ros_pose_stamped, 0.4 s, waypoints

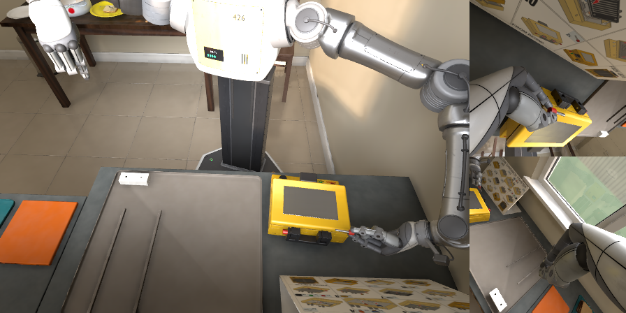R 485 -223 465, -1 -1 -100, 77 64 -1, 0, tips 17 41 133, 20 54 135, 6 48 74, -11 45 66. L 494 487 107, -8 -99 -7, -7 -6 100, 1, tips 17 -38 134, 17 -62 135, 7 -48 68, -11 -47 60. Base. Camera 908 275 836, -61 -20 -77, -30 95 0
right_pose: {position: {x: 0.4848, y: -0.2232, z: 0.4654}, orientation: {x: -0.422, y: -0.906, z: 0.004, w: 0.001}}
right_gripper: {position: 0.0000}
right_thumb: {thumb_x: 0.0170, thumb_y: 0.0408, thumb_z: 0.1335}
right_index: {index_x: 0.0199, index_y: 0.0535, index_z: 0.1351}
right_middle: {middle_x: 0.0065, middle_y: 0.0475, middle_z: 0.0740}
right_ring: {ring_x: -0.0107, ring_y: 0.0448, ring_z: 0.0656}
left_pose: {position: {x: 0.4944, y: 0.4873, z: 0.1072}, orientation: {x: 0.728, y: -0.055, z: -0.006, w: 0.683}}
left_gripper: {position: 0.0007}
left_thumb: {thumb_x: 0.0165, thumb_y: -0.0382, thumb_z: 0.1342}
left_index: {index_x: 0.0171, index_y: -0.0621, index_z: 0.1354}
left_middle: {middle_x: 0.0069, middle_y: -0.0483, middle_z: 0.0680}
left_ring: {ring_x: -0.0110, ring_y: -0.0468, ring_z: 0.0602}
base: {forward: 0.0000, left: 0.0000, turn_left: 0.000}

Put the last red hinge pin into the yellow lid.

right_pose: {position: {x: 0.4852, y: -0.2230, z: 0.4653}, orientation: {x: -0.422, y: -0.906, z: 0.004, w: 0.002}}
right_gripper: {position: 0.0005}
right_thumb: {thumb_x: 0.0180, thumb_y: 0.0447, thumb_z: 0.1325}
right_index: {index_x: 0.0197, index_y: 0.0564, index_z: 0.1350}
right_middle: {middle_x: 0.0065, middle_y: 0.0471, middle_z: 0.0742}
right_ring: {ring_x: -0.0106, ring_y: 0.0441, ring_z: 0.0662}
left_pose: {position: {x: 0.4967, y: 0.4987, z: 0.0692}, orientation: {x: 0.723, y: -0.031, z: 0.011, w: 0.690}}
left_gripper: {position: 0.0000}
left_thumb: {thumb_x: 0.0183, thumb_y: -0.0551, thumb_z: 0.1284}
left_index: {index_x: 0.0197, index_y: -0.0452, index_z: 0.1295}
left_middle: {middle_x: 0.0068, middle_y: -0.0483, middle_z: 0.0678}
left_ring: {ring_x: -0.0110, ring_y: -0.0466, ring_z: 0.0602}
base: {forward: 0.0001, left: -0.0001, turn_left: 0.000}
